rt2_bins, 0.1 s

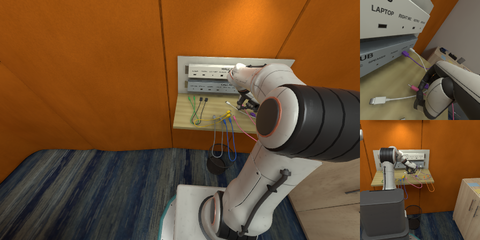R 594 -203 905, 7 -2 -100, 13 -99 3, 0, tips 24 55 155, 26 76 156, 9 64 89, -14 60 79, -31 60 72. Base. Camera 20 161 1418, 67 4 -74, 7 -100 0

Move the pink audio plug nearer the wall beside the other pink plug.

0 114 130 129 128 128 123 255 128 128 128 128 127 128 128 128 128 128 128 128 128 128 128 128 128 128
